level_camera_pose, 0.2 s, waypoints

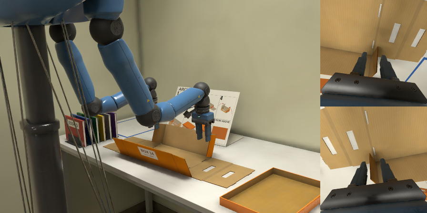R 177 500 1513, 4 100 4, -70 0 72, 38. L -58 500 1746, 4 100 3, -72 1 70, 38. Base. Camera 617, -1 22 98, 100 5 0
R544625628504600504430500572038 L485625687504600503428501570038 B500500500

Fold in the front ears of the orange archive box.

R542617623510599510443498582038 L481617683511599509418503557038
